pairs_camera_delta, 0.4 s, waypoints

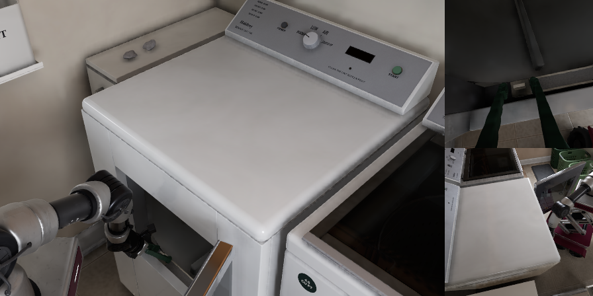R -217 378 1729, 42 38 82, 69 45 -56, 52. Camera 1763, 0 -77 -63

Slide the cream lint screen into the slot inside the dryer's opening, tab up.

position x=-30 y=-27 z=-61 rotation rx=+0.4 ry=-0.3 rz=-0.3 grip=+40
